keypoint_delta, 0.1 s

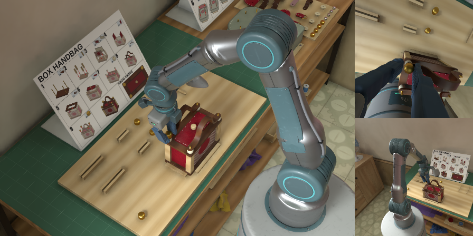R -21 1239 996, 10 99 14, 59 -17 79, 26. Camera 1404, 0 76 65, 100 0 0

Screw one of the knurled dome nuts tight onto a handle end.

R500500500514496520485505479
